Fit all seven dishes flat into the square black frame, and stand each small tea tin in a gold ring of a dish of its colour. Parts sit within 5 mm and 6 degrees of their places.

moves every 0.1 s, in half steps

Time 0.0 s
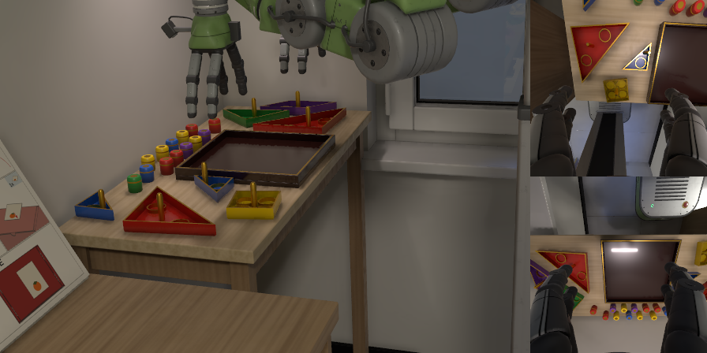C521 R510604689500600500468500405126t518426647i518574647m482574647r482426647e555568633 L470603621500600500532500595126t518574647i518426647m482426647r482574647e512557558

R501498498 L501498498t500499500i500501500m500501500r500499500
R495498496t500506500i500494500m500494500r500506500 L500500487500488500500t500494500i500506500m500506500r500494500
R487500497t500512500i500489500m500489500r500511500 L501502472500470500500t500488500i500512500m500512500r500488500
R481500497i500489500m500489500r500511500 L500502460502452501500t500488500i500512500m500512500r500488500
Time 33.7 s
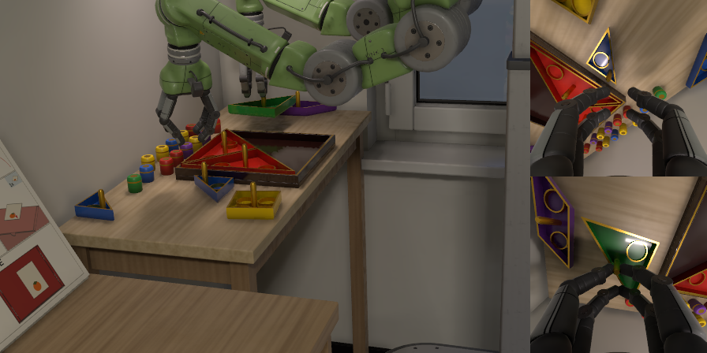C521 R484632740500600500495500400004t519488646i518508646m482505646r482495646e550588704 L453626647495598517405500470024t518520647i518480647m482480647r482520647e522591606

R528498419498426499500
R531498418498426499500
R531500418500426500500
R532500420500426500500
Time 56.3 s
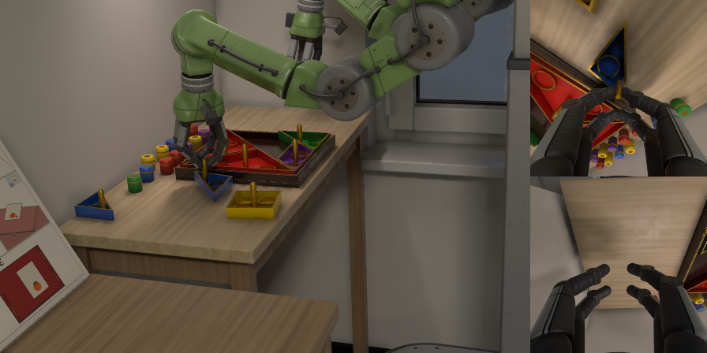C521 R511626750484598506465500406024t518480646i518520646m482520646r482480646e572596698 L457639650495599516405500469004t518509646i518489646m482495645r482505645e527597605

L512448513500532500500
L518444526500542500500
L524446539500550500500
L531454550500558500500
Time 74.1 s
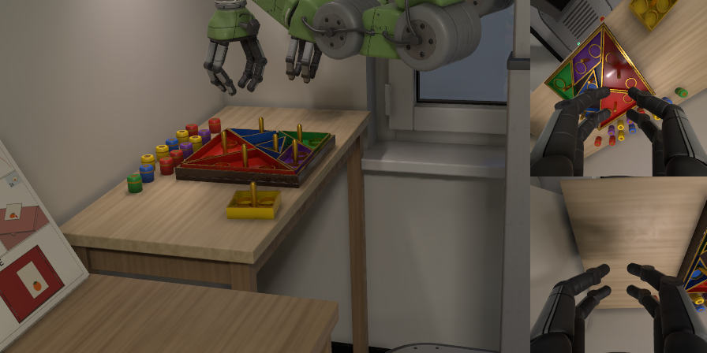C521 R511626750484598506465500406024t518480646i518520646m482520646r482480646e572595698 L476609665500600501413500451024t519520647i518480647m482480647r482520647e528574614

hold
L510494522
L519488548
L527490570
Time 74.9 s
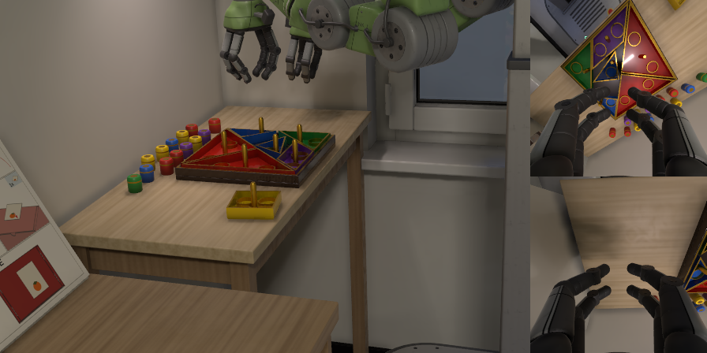C521 R511626751484598506465500406024t518480646i518520646m482520646r482480646e572595697 L484608685500600500413500451024t519520647i518480647m482480647r482520647e526573626

hold
hold
hold
hold
hold
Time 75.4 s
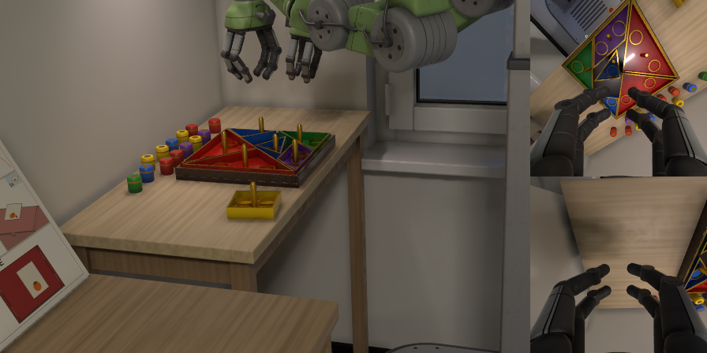C521 R511626750484598506465500406024t518480646i518520646m482520646r482480646e572595697 L484608685500600500413500451024t519520647i518480647m482480647r482520647e526574627

L504516493500484503500e509508489
L507534485500466506500e518520479
Re499500502 L511544481502450510500e524534476
L513546479504438511500
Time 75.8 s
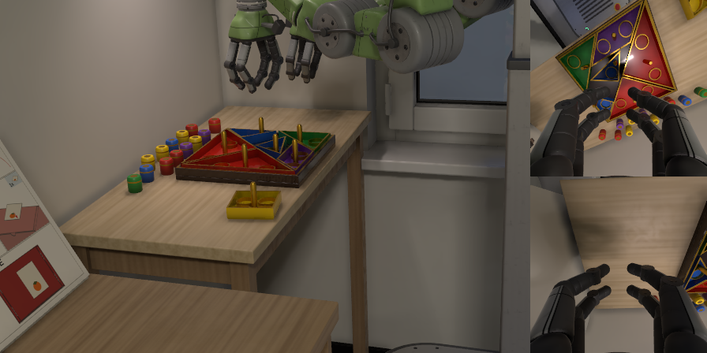C521 R511626751484598506465500406024t518480646i518520646m482520646r482480646e572595698 L485614683496600500426497433024t519520647i518480647m482480647r482520647e529578623

L514550478505428512500
L512550476508422512500
L515550476509426511500
L515548476508436509500e526542470
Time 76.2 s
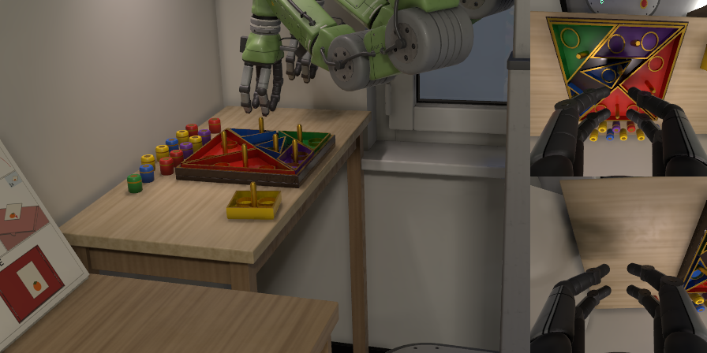C521 R511626751484598506465500406024t518480646i518520646m482520646r482480646e572595698 L487625679487599501471497404024t519520647i518480647m482480647r482520647e534591618

L513542482506450508500
L510534488506464505500
L507520492505480504500
hold
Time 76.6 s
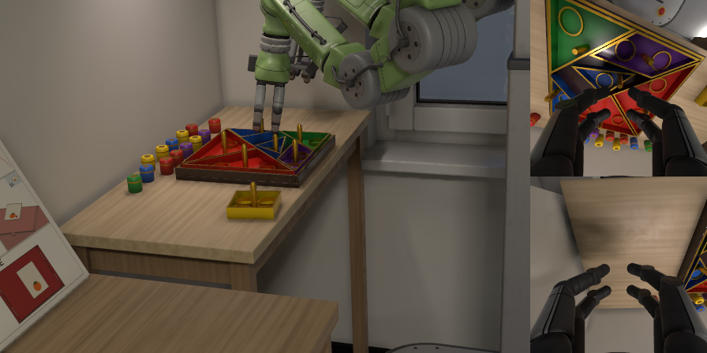C521 R511626750484598506465500406024t518480646i518520646m482520646r482480646e572595698 L489632676482598501498500400024t519520647i518480647m482480647r482520647e537597613

hold
hold
L500510497498500499500t500497499i500503499m500503499r500497499
L501524496t500490496i500514495m500513495r500486495
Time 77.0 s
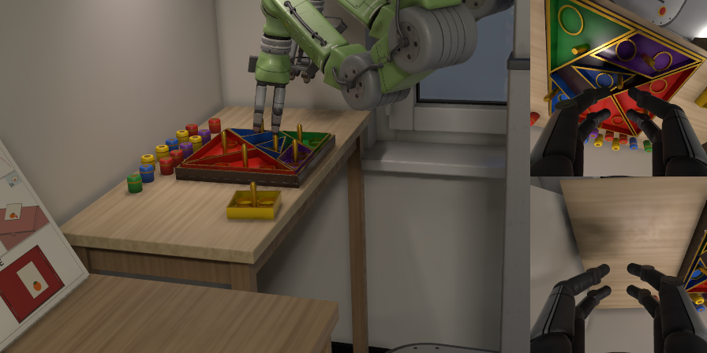C521 R511626750484598506465500406024t518480646i518520646m482520646r482480646e572595698 L489633676482598500499500400023t519520647i518480647m482481646r482519647e537597613

L501528496t500497499i500504499m500503499r500496499
L501524498t500491497i500513495m500513495r500487495
L501516498t500504503i500494503m500495503r500506503
L501508498t500503502
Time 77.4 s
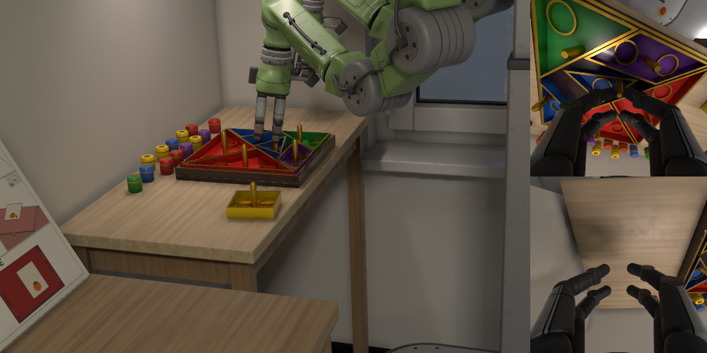C521 R511626751484598506465500406024t518480646i518520646m482520646r482480646e572595698 L489638676482598500499500400008t519513645i518489644m482491643r482509643e538600613

Lt500505502i500492503
Li500496501
Lt500501500i500499500r500501500
hold
Lt500497500i500503500m500503500r500496500
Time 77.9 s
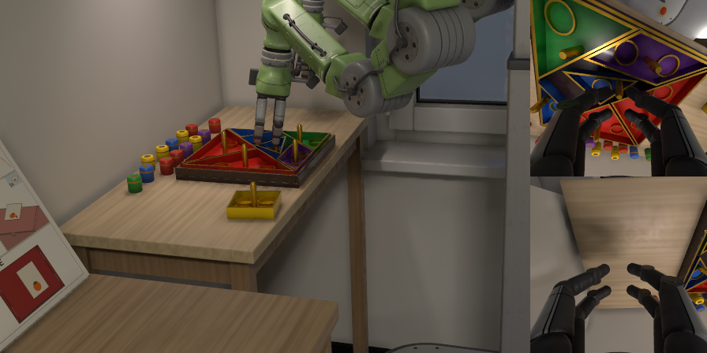C521 R511626750484598506465500406024t518480646i518520646m482520646r482480646e572595698 L489639676482598500499500400019t519518647i518482647m482483647r482517647e538600613

Lt500495500i500505500m500505500r500495500
Lt500495500i500505500m500505500r500495500
Lt500495500i500506500m500505500r500494500
Lt500495500i500506500m500505500r500495500
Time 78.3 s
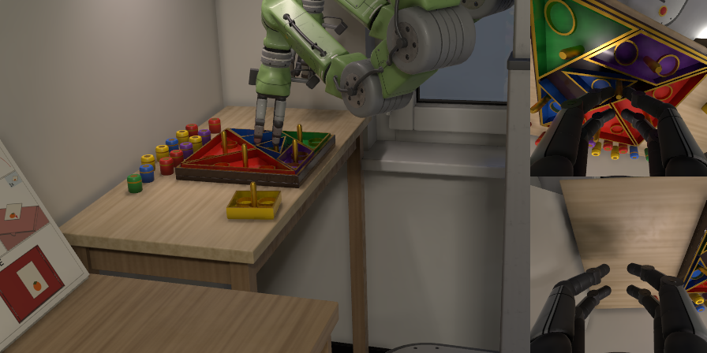C521 R511626750484598506465500406024t518480646i518520646m482520646r482480646e572595698 L489639676482598500499500400009t519512647i518487647m482489647r482511647e538600613

Lt500501500i500506500m500505500r500494500
Lt500501500i500500499m500505500r500494500
Lt500497499i500504498m500501499r500498499
Lt500487495i500514494m500512494r500488494
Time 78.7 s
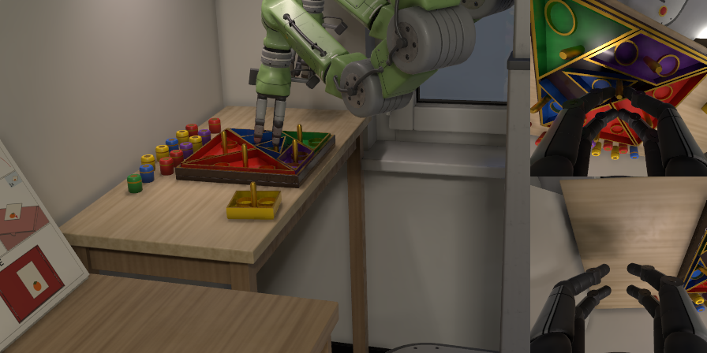C521 R511626751484598506465500406024t518480646i518520646m482520646r482480646e572595698 L489639676482598500499500400009t519513647i518488647m482492647r482507647e538600613

Lt500480491i500526487m500523487r500478486
Lt500476487i500533480m500530481r500471481
Lm500528482
hold
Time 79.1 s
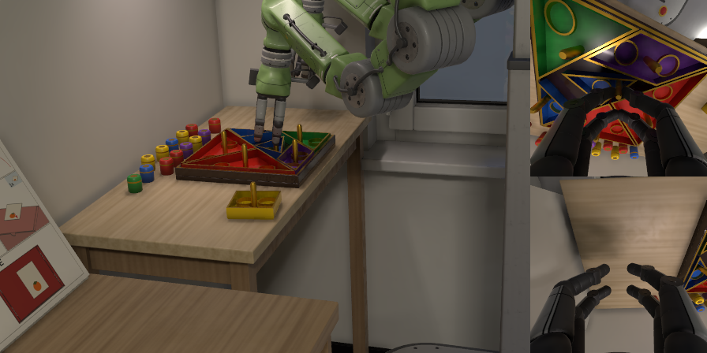C521 R511626750484598506465500406024t518480646i518520646m482520646r482480646e572595698 L489639676482598500499500400004t519510646i518489646m482495645r482505645e538600613

hold
L500484497
L501468496501502498500
L501460490501512498500
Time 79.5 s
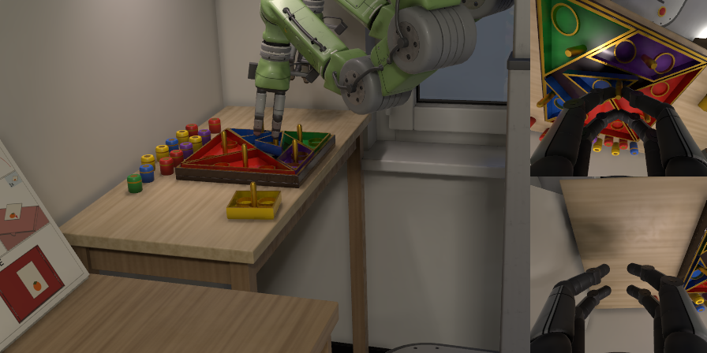C521 R511626751484598506465500406024t518480646i518520646m482520646r482480646e572595698 L489636676483599501499500400004t519510646i518489647m482495645r482505645e538599613

L500462482500524500500
L499478473500530500500
L499494470500530500500
L499500480500518500500
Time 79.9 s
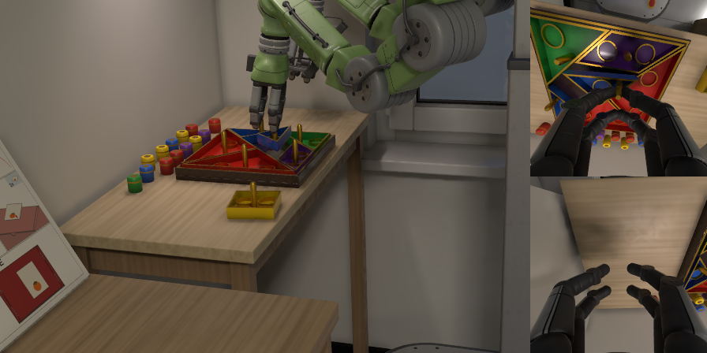C521 R511626750484598506465500406024t518480646i518520646m482520646r482480646e572595698 L489631671483599504477501403004t519510646i518489647m482495645r482505645e539597609

L499500492
L501500498
hold
L503498500500502500500
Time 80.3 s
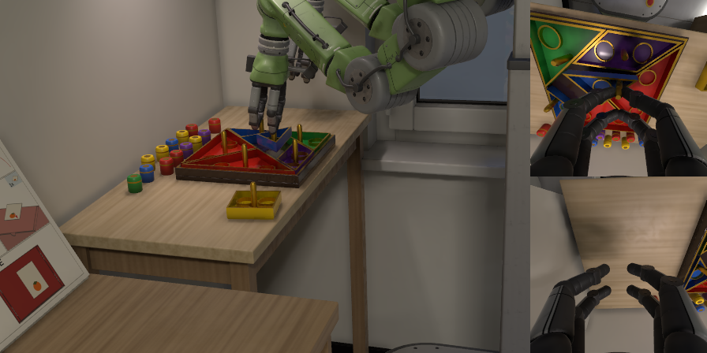C521 R511626751484598506465500406024t518480646i518520646m482520646r482480646e572595698 L489631671483599504476500403004t519510646i518489647m482495645r482505645e539597608

L503502500502506501500
L503506500502510501500
L501508498
L501510498
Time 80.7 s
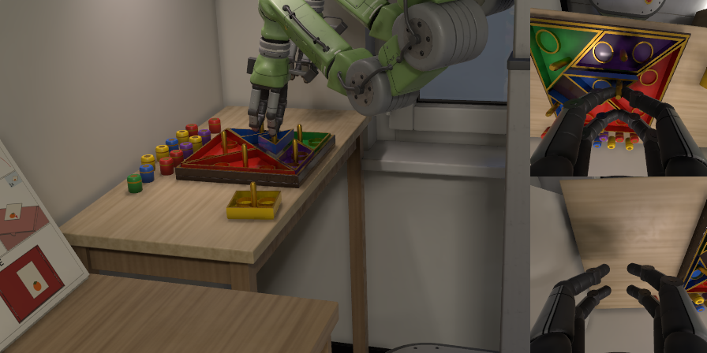C521 R511626750484598506465500406024t518480646i518520646m482520646r482480646e572595698 L489633671483598506472501404004t519510646i518489647m482495645r482505645e540598607

L501514498
L501518498
L501522496
L501520496
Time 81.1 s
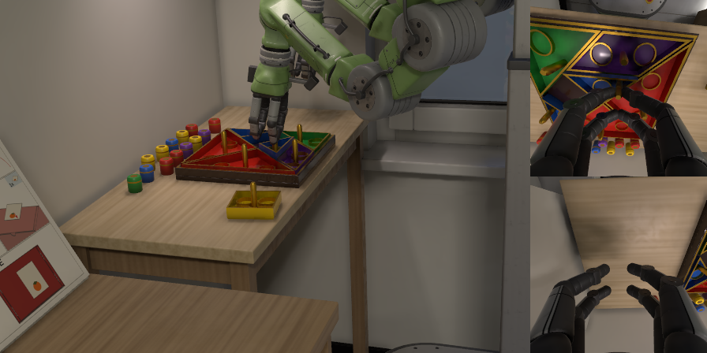C521 R511626750484598506465500406024t518480646i518520646m482520646r482480646e572595698 L489637671483598506472501404004t519510646i518489647m482495645r482505645e540600607

L500514497
L500508497
hold
hold
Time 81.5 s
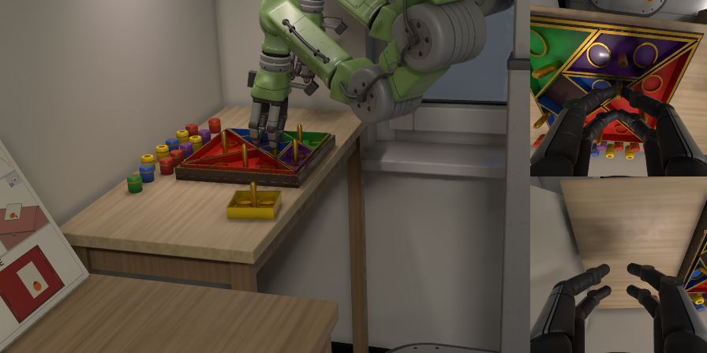C521 R511626750484598506465500406024t518480646i518520646m482520646r482480646e572595698 L489639670483598506472501404004t519510646i518489647m482495645r482505645e541601606

hold
L501500498t500489495i500518492m500515492r500485492
Lt500501500i500501500m500501500r500499500
Li500499500m500499500r500501500
L501500498t500501500i500498500m500499500r500501500
Lt500501499i500498499m500499499r500502499
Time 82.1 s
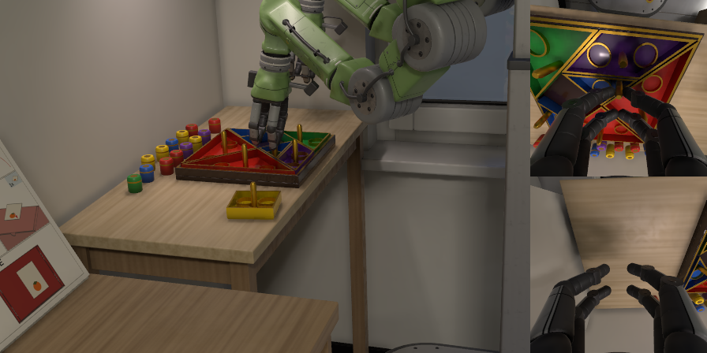C521 R511626750484598506465500406024t518480646i518520646m482520646r482480646e572595698 L489639670483598506472501404009t519512647i518487647m482493646r482507646e541601606

Lt500502499i500498499m500498499r500502499
Lt500509499i500492499m500490500r500511500
L501496498t500508500i500493500m500489501r500511501
L501488498t500505501
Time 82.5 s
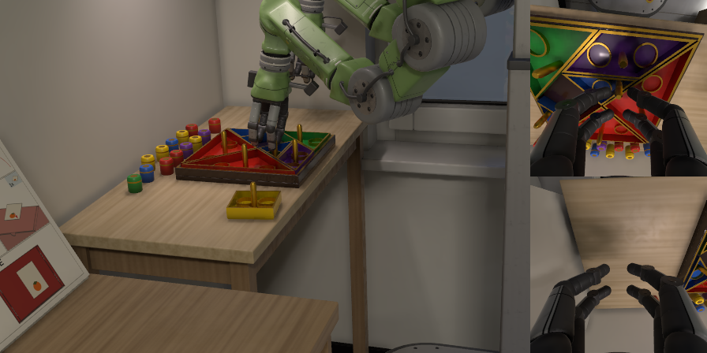C521 R511626750484598506465500406024t518480646i518520646m482520646r482480646e572595698 L489639670483598506472501404023t519520646i518481646m482484646r482516646e541601606

L501478496m500494501r500505501
L499464483
L495458466
L488472431500498500500r500501500
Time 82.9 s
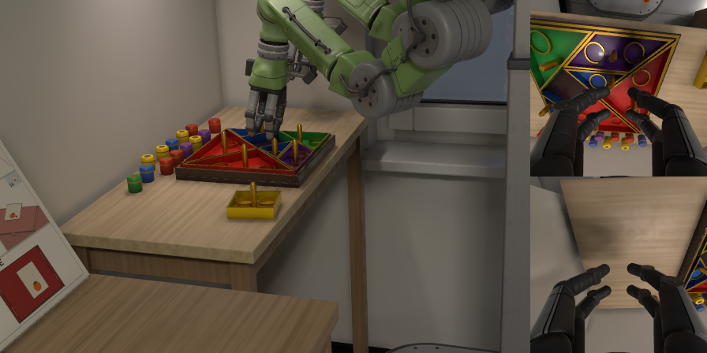C521 R511626751484598506465500406024t518480646i518520646m482520646r482480646e572595698 L488632666483598506472501404024t519520647i518480646m482480646r482519646e541598605

L484490399500494500500
L480498380498492499500
L478500375497492500500
L478500378497492500500
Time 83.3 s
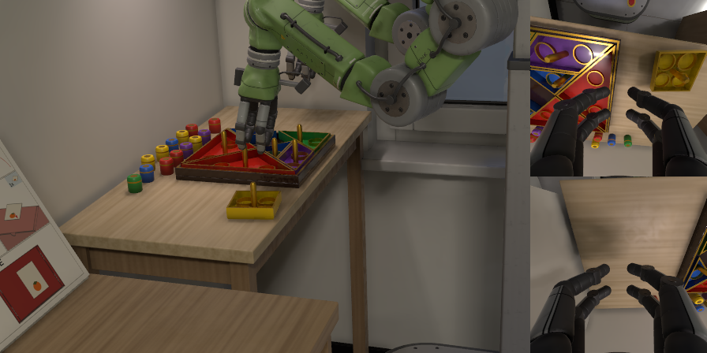C521 R511626750484598506465500406024t518480646i518520646m482520646r482480646e572595698 L483631641483598505477501403024t519520647i518480646m482480646r482520646e548598594

L481502384497492500500
L482502395497494500500e536490486
L485506410497496500500e529490494
L489514433497496500500
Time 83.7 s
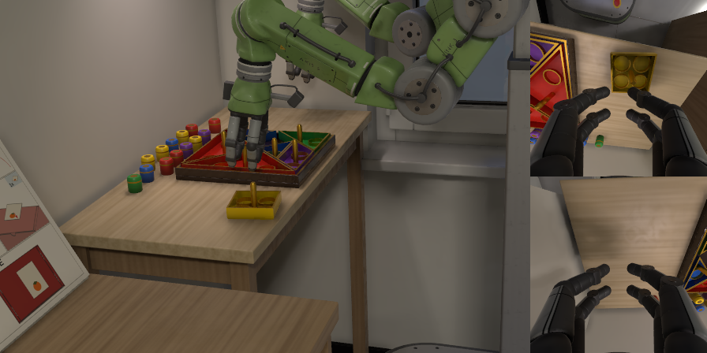C521 R511626750484598506465500406024t518480646i518520646m482520646r482480646e572594698 L479632620483598504481501402024t519520647i518480646m482480646r482520646e556597590

L492522454
L497516476
L499506492
hold
hold
